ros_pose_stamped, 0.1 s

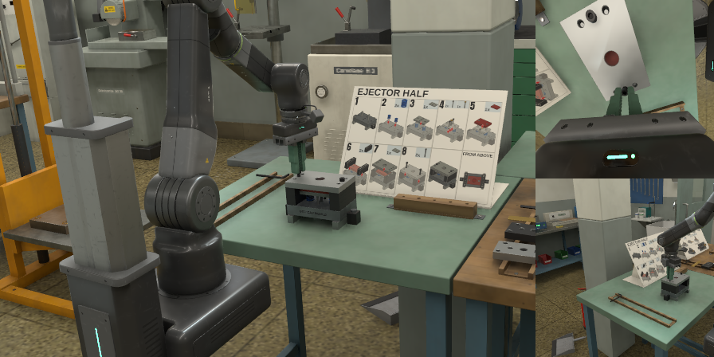R 460 -34 130, 0 0 -100, -97 26 0, 11. Base. Camera -932 -913 652, 78 54 -31, 55 -83 -8
pose: {position: {x: 0.4598, y: -0.0344, z: 0.1296}, orientation: {x: -0.610, y: 0.792, z: -0.002, w: 0.002}}
gripper: {position: 0.0106}
base: {forward: 0.0000, left: 0.0000, turn_left: 0.000}

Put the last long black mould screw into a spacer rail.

pose: {position: {x: 0.4595, y: -0.0339, z: 0.1259}, orientation: {x: -0.610, y: 0.792, z: -0.001, w: 0.000}}
gripper: {position: 0.0000}
base: {forward: 0.0001, left: 0.0001, turn_left: 0.000}
